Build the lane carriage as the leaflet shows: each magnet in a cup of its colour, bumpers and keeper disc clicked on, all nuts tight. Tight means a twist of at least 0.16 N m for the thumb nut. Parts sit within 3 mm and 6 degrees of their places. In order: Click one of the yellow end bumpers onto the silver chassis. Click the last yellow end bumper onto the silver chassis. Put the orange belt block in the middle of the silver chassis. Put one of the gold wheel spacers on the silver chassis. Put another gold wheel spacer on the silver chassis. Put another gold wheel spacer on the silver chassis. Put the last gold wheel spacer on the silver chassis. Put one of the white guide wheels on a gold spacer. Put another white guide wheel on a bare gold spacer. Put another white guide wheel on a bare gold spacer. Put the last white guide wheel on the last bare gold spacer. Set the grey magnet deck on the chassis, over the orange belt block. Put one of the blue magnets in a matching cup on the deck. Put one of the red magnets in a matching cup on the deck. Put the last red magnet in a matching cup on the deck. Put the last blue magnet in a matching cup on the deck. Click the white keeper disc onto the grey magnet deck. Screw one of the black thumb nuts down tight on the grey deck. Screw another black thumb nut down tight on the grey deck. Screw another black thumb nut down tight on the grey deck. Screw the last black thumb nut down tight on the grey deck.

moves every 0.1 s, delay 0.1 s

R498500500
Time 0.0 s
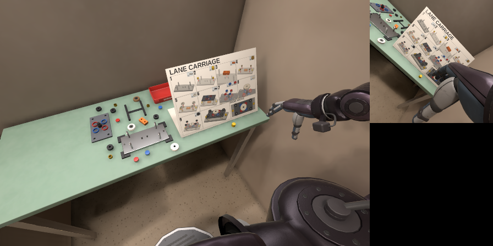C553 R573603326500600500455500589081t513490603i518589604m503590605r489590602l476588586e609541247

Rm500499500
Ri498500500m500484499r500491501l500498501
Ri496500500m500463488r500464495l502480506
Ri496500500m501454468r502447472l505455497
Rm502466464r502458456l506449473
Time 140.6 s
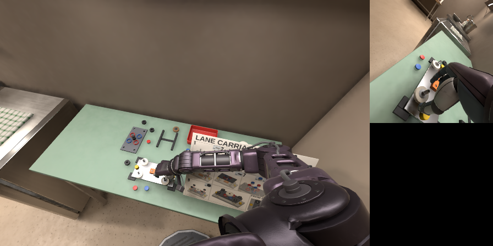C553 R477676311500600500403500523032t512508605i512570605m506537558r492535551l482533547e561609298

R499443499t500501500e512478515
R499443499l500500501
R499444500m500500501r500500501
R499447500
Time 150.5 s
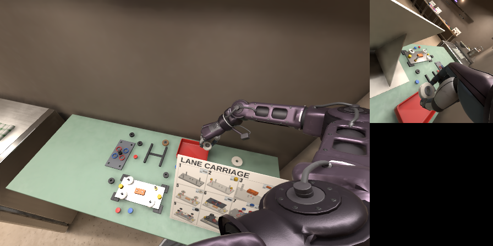C553 R515645334488599497402487484019t512517605i513559605m506538553r492535547l482535543e586575303

R444475508497517514500e486493516
R450475507498517514500e487487516
R457477506499517514500e488485515
R461479506500518514500e489486513
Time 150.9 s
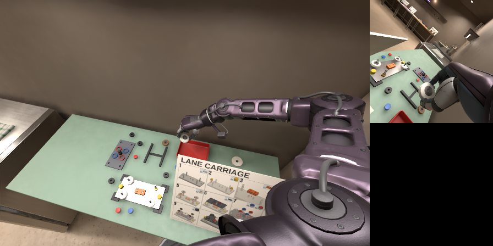C553 R494636338469595499405469507019t512517605i513559605m506538553r492535547l482535543e580571309

R467482505501517513500e491492509
R473485504502516511500
R477488502502514510500
R482491501502512509500
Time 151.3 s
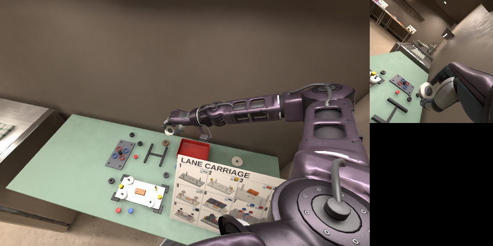C553 R483630340456590507414456525019t512517605i513559605m506538553r492535547l482535543e577569312

R486494500502509507500e501523492
R489496499502507505500e501521492
R492497499501505504500
R495497500501504503500
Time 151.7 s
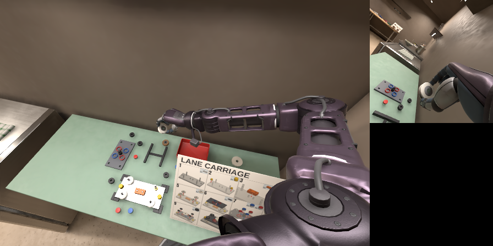C553 R477628340449585515422447534019t512517605i513559605m506538553r492535547l482535543e577578309

hold
R498499499
hold
hold
hold
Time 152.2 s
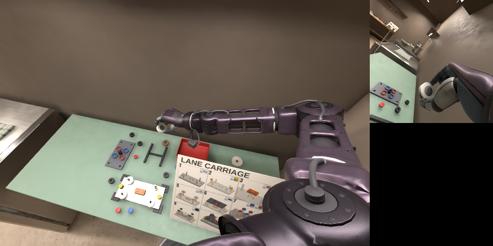C553 R477627341448584517424446535019t512517605i513559605m506538553r492535547l482535543e577580309

hold
R498499499500501500500
R496499499499503498500
R492498499498507495500
R489498498497510492500
R488500497496513490500e484493513
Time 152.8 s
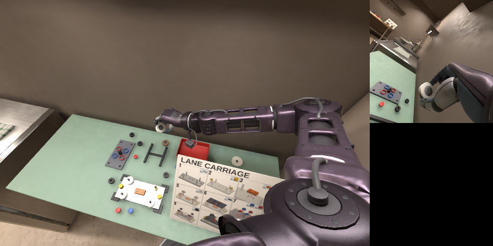C553 R475627341451586518424449540019t512517605i513559605m506538553r492535547l482535543e575578311

R490503494494516488500e480497513
R493507489492518486500e478501512
R497510483490518484500
R502513478489517484500
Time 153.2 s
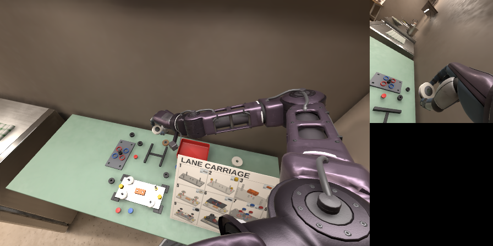C553 R472629339469593519428464559019t512517605i513559605m506538553r492535547l482535543e567577316

R509514473488516485500
R516514470487513486500e488500505
R519511472488510488500e495496504
R515507480492506492500e499496502
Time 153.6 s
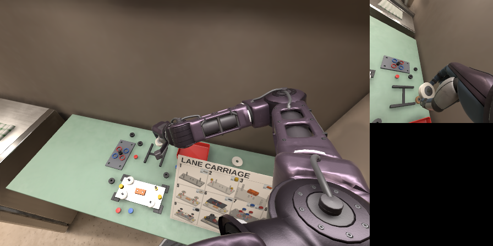C553 R477635328493600507437490577019t512517605i513559605m506538553r492535547l482535543e560578319

R507503490
hold
hold
hold
B500503497
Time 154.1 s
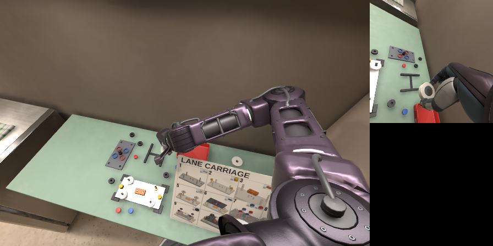C553 R481637323500600500441500581019t512517605i513559605m506538553r492535547l482535543e560577319

R500499499 B501511490
B502520480
B504530470
B505539462
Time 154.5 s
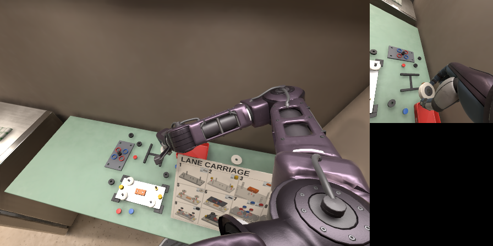C553 R480636323500600500441500581019t512517605i513559605m506538553r492535547l482535543e557577317

B506547454
B507553448
B508558443
B510563438
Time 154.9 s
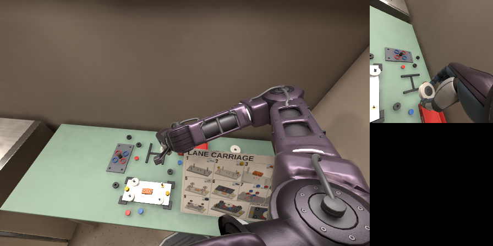C553 R480636323500600500441500581019t512517605i513559605m506538553r492535547l482535543e558577317

B510565436
B510567433
B511567433
B511566435
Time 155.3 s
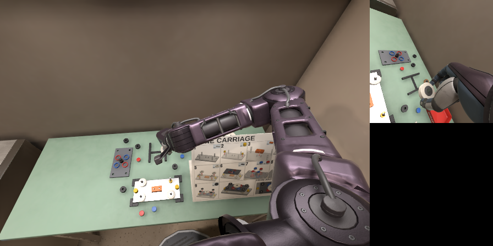C553 R481636323500600500441500581019t512517605i513559605m506538553r492535547l482535543e559577317

B510563437
B508558442
B507553448
B506547454
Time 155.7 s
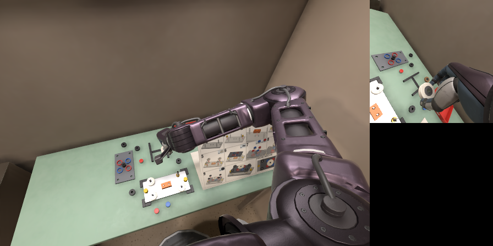C553 R481636324500600500441500581019t512517605i513559605m506538553r492535547l482535543e560577318

B505539462
B504531469
B503522478
B501511489
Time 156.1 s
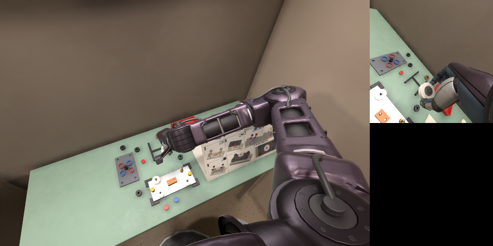C553 R482636324500600500441500581019t512517605i513559605m506538553r492535547l482535543e561577320

hold
hold
hold
hold
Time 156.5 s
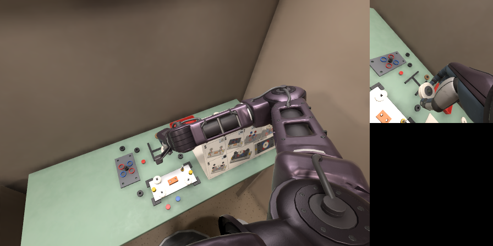C553 R481636323500600500441500581019t512517605i513559605m506538553r492535547l482535543e560577319

hold
hold
hold
hold
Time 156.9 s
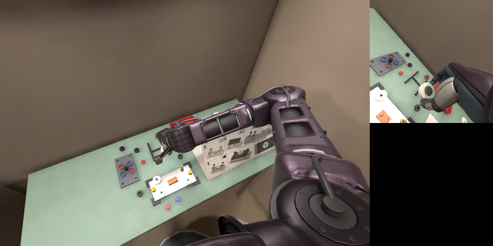C553 R481636323500600500441500581019t512517605i513559605m506538553r492535547l482535543e560577319

hold
hold
hold
R505512499
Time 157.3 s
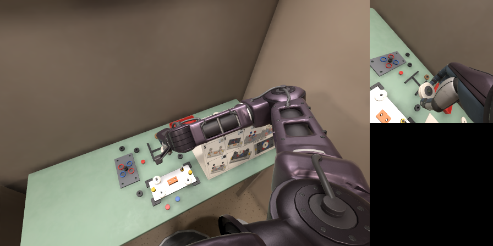C553 R481636323500600500441500581019t512517605i513559605m506538553r492535547l482535543e560577319

R513526500
R520539501
R522546501
R522550501e511516488
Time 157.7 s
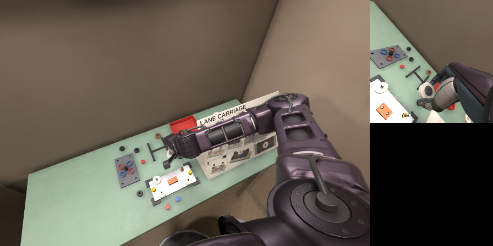C553 R487648324500600500441500581019t512517605i513559605m506538553r492535547l482535543e563581317

R520550501
R516544500
R511536499
R506527499
